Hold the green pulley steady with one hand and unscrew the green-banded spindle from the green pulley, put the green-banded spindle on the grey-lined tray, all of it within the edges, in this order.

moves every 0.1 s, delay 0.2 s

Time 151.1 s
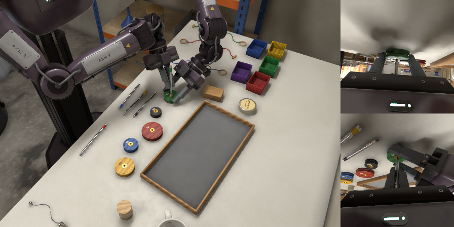C550 R497681431531582452584500554007e414644401 L495692430433560456555500417054e512599515

R499500500500486500500
R499500500500475500500
R499500499500463500500
R499500499500455500500
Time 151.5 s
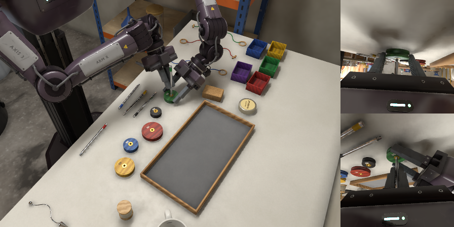C550 R497681431541582460571499571007e412644395 L495692430433560456556500417054e512599515

R499500500500453501500e501469441
R499500500499453501500
R499500500499452500500
R499500500500452500500
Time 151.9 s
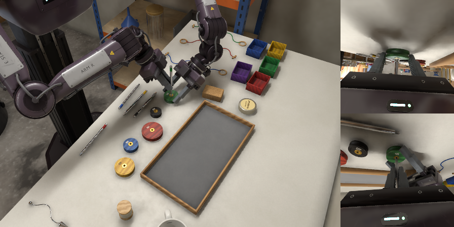C550 R497681431557582496507499600007e410631370 L495692430434560455556500417054e512599515

R498500501500452500500
R498500501499452500500
R499500501499452500500
R499500501500452500500
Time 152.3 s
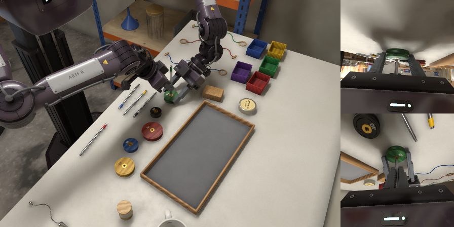C550 R497681431548582532445499584007e408621358 L495692430433560456556500417054e512599515

R499500501500452499500
R498500501499453499500
R498501501499455500500
R497501501499458500500
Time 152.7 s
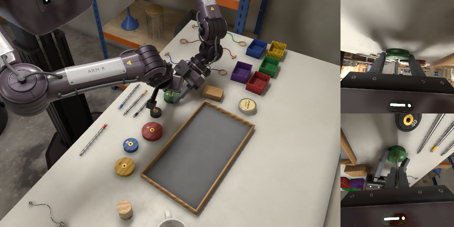C550 R497681431508582557401500515007e424607363 L495692430433560456555500417054e512599515

R497501501499465499500e543470555
R498501501499472499513e533473556
R498500501499483499500
R499499500499492499500
